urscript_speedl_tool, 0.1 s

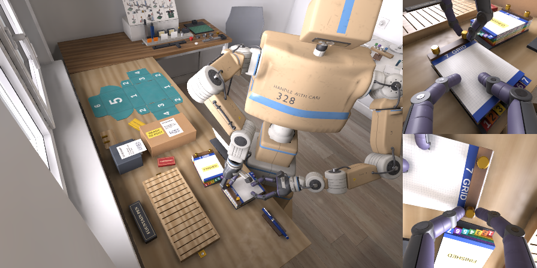R 172 857 530, -1 100 0, -75 -1 -66, 14, tips 0 -16 146, 0 15 147. L 283 869 522, -86 49 13, 15 -1 99, 24, tips 0 20 146, 0 -21 147. Base. Camera 914, 5 72 69, 100 -7 0

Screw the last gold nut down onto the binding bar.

speedl(in_tool([0.000, 0.000, 0.000, -0.01, -0.01, 0.06]), a=5) # right
rq_move(238) # right
set_thumb([0.000, 0.017, -0.006]) # right
set_index([0.000, -0.011, -0.006]) # right
speedl(in_tool([0.004, 0.002, -0.002, 0.00, 0.00, 0.00]), a=5) # left
rq_move(207) # left
set_thumb([0.000, 0.000, 0.000]) # left
set_index([0.000, 0.000, 0.000]) # left
set_base([0.000, 0.000, 0.00])
